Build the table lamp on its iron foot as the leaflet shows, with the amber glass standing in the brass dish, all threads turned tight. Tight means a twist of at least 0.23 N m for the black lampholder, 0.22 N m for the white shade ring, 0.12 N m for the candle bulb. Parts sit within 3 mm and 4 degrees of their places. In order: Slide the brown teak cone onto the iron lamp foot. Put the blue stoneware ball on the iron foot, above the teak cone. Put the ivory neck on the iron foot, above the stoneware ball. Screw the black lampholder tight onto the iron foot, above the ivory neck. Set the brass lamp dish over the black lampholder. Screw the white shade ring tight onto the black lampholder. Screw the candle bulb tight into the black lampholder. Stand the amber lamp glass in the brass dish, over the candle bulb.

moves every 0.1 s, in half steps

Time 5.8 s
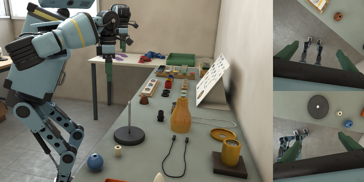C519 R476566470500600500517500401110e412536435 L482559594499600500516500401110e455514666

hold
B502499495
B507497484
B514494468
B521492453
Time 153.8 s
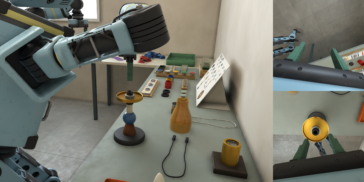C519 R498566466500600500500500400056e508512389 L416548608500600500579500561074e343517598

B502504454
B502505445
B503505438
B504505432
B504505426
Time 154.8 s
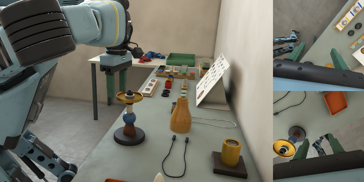C519 R488566417500600500451500413056e459512345 L485548581500600500599500515074e417517608

B504506427
B503505431
B503505439
B502504447
B502503456
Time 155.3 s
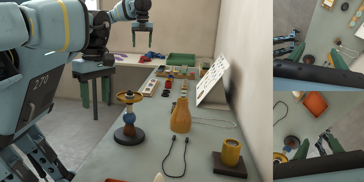C519 R474566396500600500431500427056e429512334 L512548557500600500600500490074e452517600

B502503465
B501502475
B500501485
hold
hold
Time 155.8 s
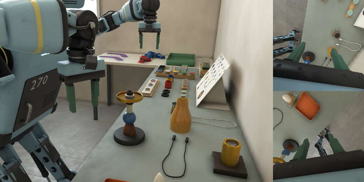C519 R468566390500600500425500433056e418512332 L520548547500600500598500482074e464517595

hold
hold
hold
hold
R529522496500480500503
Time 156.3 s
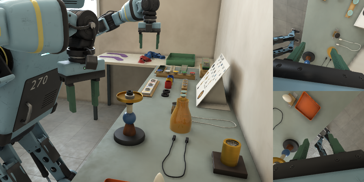C519 R469566391500600500425500433056e418512332 L520548547500600500598500482074e463517595

R561544492500458500500
R586564487500444500500
R601572486500434500500e562532525
R609580485500428500500e567534530
R611580484500426498500e566540536
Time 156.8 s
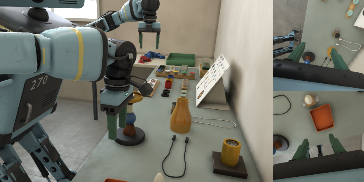C519 R494585386499600500476500403059e433520338 L520549547500600500598500482074e463517595

R603578484500430498500e562544537
R597570485500436498500e557542540
R586564487500444498500e553542541
R573552490500452498500e545534540
R559542491500466498500
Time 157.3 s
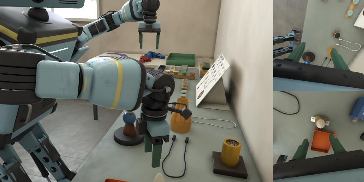C519 R517602383499600500528500404059e448531349 L520549547500600500598500482074e464517595

R546532493500480498500
R527516495
hold
R500500500498500498500
hold
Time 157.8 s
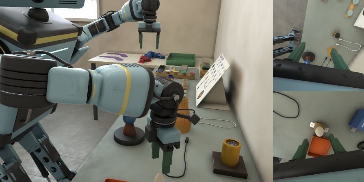C519 R521605382500600500533500406059e452534352 L520548547500600500598500482074e464517595

hold
R501534496
R499566494
R497580493
R499570496e505532507
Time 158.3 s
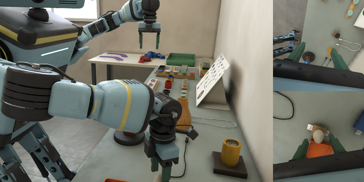C519 R521618381500600500533500406059e452540353 L520548547500600500598500482074e464517595

R498560500e504526509
R500544502e505522507
R500526500e503514505
hold
hold
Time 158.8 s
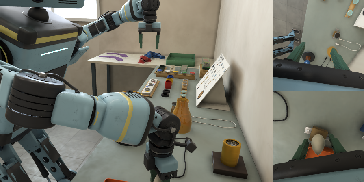C519 R521626381500600500533499406059e453545354 L520548547500600500598500482074e463517595

R500500502502500500500
hold
hold
R500500498500500500468
hold
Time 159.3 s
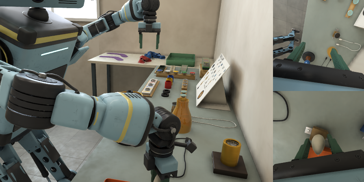C519 R521626381500600500533500406043e453545354 L520548547500600500598500482074e463517595

hold
hold
R500494500
R498466500
R500434500500498500500
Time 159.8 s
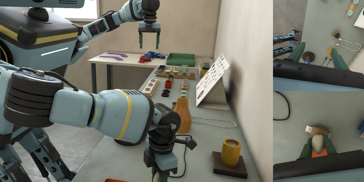C519 R521622380500600500534500406033e453544354 L520548547500600500598500482074e463517595

R500420500500480500500
R498422502500458500500e492456490
R500412500500440500500
R500396500498426500500
R500384500498414500500
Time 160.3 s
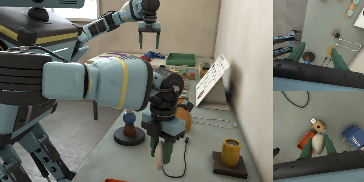C519 R521596381500600500575500434033e450532351 L520548547500600500598500482074e463517595

R498380502500408500500e495444503
R496376509500404500500
R493378523498402500500
R486398550498404502500
R480416580500404500500e511462527
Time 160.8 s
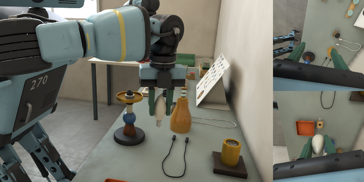C519 R519566389500600500599500516033e450519353 L520548547500600500598500482074e463517595

R471450602500406500500e518470534
R466476616498406500500e523486537
R468494620500404500500e526494542
R467500622500404502500e531500549
R467500622500404500500e535502558
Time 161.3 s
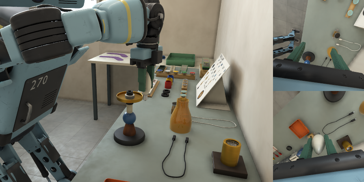C519 R511561420500600500549500587033e456515364 L520548547500600500598500482074e464517595

R468502620500406500500e532500562
R468502620502406500500e531500569
R468500620502406500500e530502575
R468502618500410500500e529504581
R470504610500416500500e523506580
